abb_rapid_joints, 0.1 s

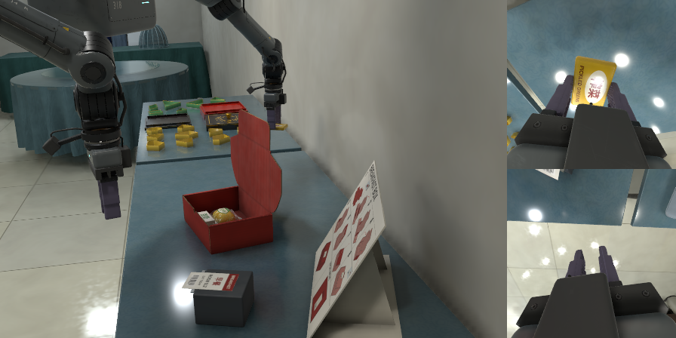R joints 27 92 -67 132 -57 -25 83, 221 -400 1093, 0 0 -100, 65 -76 0, 26. L joints 34 74 -98 37 -32 33 73, 196 795 976, 0 0 -100, -1 -100 0, 59. Torso joints 697. Base. Camera 804 -1285 1479, -30 90 -30, 95 31 -4
T_ROB_R: MoveAbsJ [26.5,91.6,-66.9,131.7,-56.6,-24.6,82.8], vmax, fine, tool0;
T_ROB_R: g_MoveTo 26.2;
T_ROB_L: MoveAbsJ [34.4,73.5,-98.0,37.3,-32.3,33.2,72.7], vmax, fine, tool0;
T_ROB_L: g_MoveTo 59.5;
Set_torso [697.1];
Set_base [0.0,0.0,0.0];

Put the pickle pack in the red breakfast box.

T_ROB_R: MoveAbsJ [28.4,90.8,-69.7,130.8,-56.0,-25.1,82.2], vmax, fine, tool0;
T_ROB_L: MoveAbsJ [33.9,72.3,-98.3,35.6,-31.7,34.0,73.0], vmax, fine, tool0;
T_ROB_L: g_MoveTo 56.8;
Set_torso [723.1];
